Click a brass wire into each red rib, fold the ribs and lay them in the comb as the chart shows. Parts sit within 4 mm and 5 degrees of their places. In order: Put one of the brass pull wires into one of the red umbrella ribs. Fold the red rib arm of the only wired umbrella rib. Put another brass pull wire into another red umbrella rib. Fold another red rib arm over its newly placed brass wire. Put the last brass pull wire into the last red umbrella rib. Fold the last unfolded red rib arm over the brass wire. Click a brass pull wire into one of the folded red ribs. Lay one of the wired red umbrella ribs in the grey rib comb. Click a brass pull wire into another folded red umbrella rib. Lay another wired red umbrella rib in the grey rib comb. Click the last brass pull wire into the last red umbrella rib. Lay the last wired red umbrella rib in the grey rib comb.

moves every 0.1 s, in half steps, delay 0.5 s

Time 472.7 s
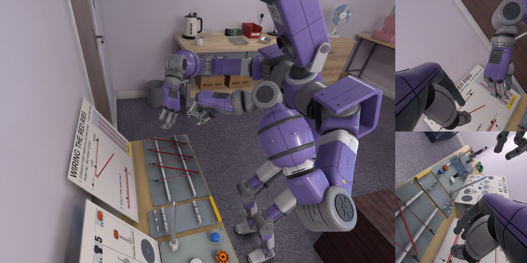C537 R478627423462592488529500404017t515530624i524563626m506562625r490540566e515604514 L506600392454588509582547466005t515467625i515439625m506457574r490460566e582610326

R493528479501500496500 L503538496469524503500
R495528479 L502538498471524504500
R493528481502500498500 L503538496471526504500
R495528481502500498500 L505538497471526504500
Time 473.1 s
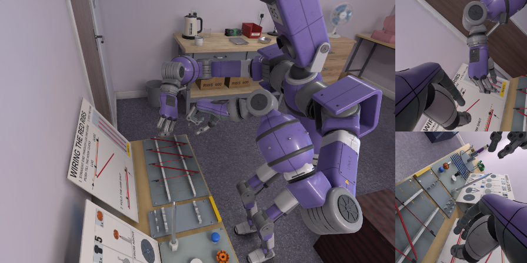C537 R477633419464592489529500404017t515530624i524563626m506562625r490540566e514606510 L506607392452588497574538444005t515468625i515439625m506457574r490460566e584611326

R495526479 L505538495473526506500
R495526479500500498500 L505538495473528506500
R493526479500500498500 L507542495473528506500
R493526481500500498500 L509544495475526506500
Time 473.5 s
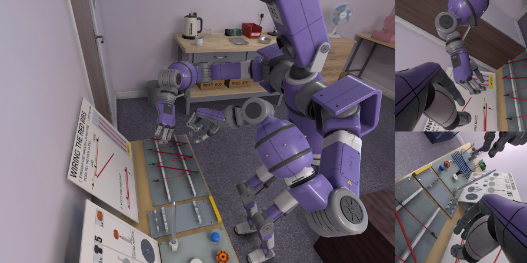C537 R476638414466593489529500404017t515530624i524563626m506562625r490540566e514609506 L506615391448585488560526425005t515468625i515439625m506457574r490460566e586611325

R495528481500500498500 L518564501477524505500e528504492
R497526481501500496500 L530582505481520503500
R497524483 L539592508490512502500
R495520483 L545594511496506501500
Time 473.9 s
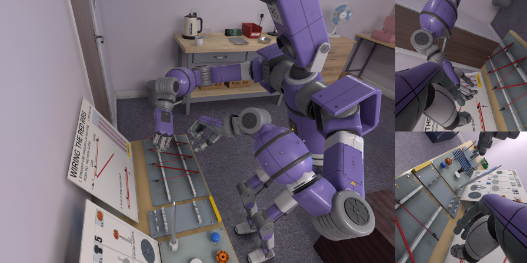C537 R474644410467594490529500404017t515530624i524563626m506562625r490540566e513611501 L507623389442579482544512411005t515468625i515439625m506457574r490460566e590611323

R496518485500500498500 L542588515
R496514487 L537574512
R497510493 L523546508
hold
